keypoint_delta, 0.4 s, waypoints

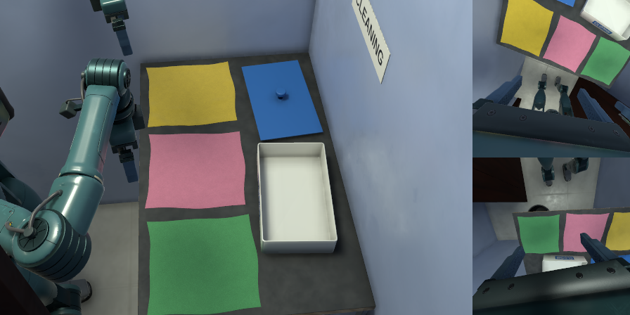R -213 852 653, 0 100 0, -28 0 96, 110. L -246 786 938, 7 100 1, 25 -1 -97, 110. Base. Camera 1206, 0 80 60, 100 0 0

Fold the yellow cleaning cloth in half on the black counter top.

R500500500 L595526479558478495555502493
